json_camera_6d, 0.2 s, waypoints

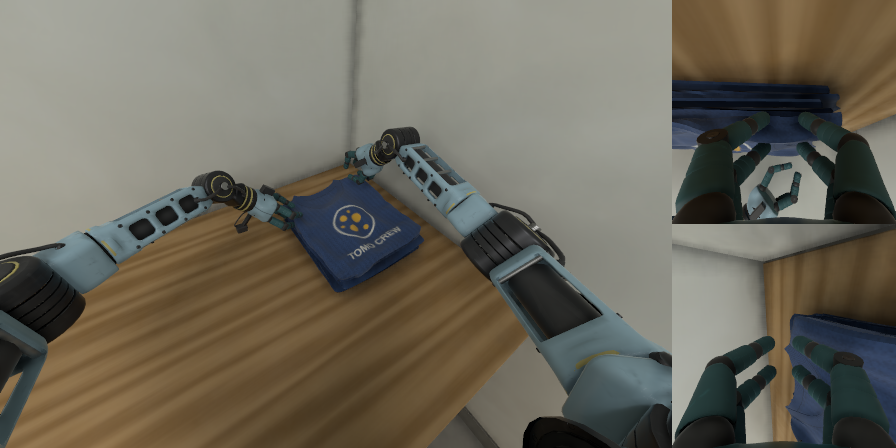R 55 -171 746, -41 6 91, 39 91 11, 17, tips 18 -17 131, 19 17 131, -19 17 131, -19 -17 131. L -127 -26 673, 58 22 78, -56 -58 59, 29, tips 19 23 131, 19 -22 131, -19 -23 131, -19 22 131. Base. Camera 529, 0 -70 -71
{"right": {"position": [0.055, -0.171, 0.746], "rotation": [0.825, -0.404, 0.396, 0.394, 0.912, 0.112], "gripper": 0.017, "thumb": [0.018, -0.017, 0.131], "index": [0.019, 0.017, 0.131], "middle": [-0.019, 0.017, 0.131], "ring": [-0.019, -0.017, 0.131]}, "left": {"position": [-0.127, -0.026, 0.673], "rotation": [-0.585, 0.782, 0.214, -0.563, -0.582, 0.587], "gripper": 0.029, "thumb": [0.019, 0.023, 0.131], "index": [0.019, -0.022, 0.131], "middle": [-0.019, -0.023, 0.131], "ring": [-0.019, 0.022, 0.131]}, "base": [0.000, 0.000, 0.000]}

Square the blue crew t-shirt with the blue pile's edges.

{"right": {"position": [0.051, -0.175, 0.752], "rotation": [0.824, -0.404, 0.397, 0.381, 0.914, 0.139], "gripper": 0.017, "thumb": [0.018, -0.016, 0.131], "index": [0.019, 0.016, 0.131], "middle": [-0.019, 0.017, 0.131], "ring": [-0.019, -0.017, 0.131]}, "left": {"position": [-0.127, -0.026, 0.673], "rotation": [-0.585, 0.782, 0.214, -0.563, -0.581, 0.588], "gripper": 0.029, "thumb": [0.019, 0.023, 0.131], "index": [0.019, -0.023, 0.131], "middle": [-0.019, -0.023, 0.131], "ring": [-0.019, 0.023, 0.131]}, "base": [0.000, 0.000, -0.001]}
